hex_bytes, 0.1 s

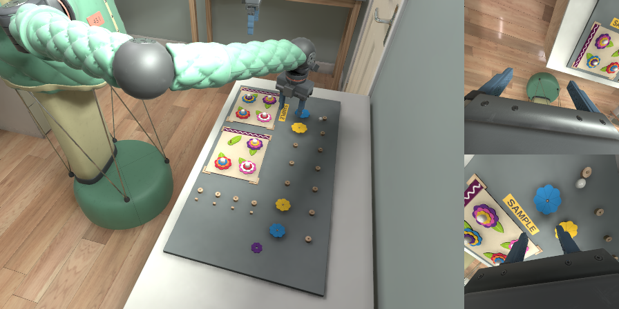R 201 678 864, 0 100 0, 80 0 -60, 58. L 82 531 1194, 0 100 0, -21 0 -98, 110. Camera 739, 0 72 69, 100 0 0

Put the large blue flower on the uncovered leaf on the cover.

8AF8538197FD7FE7D179D800801800800800800000
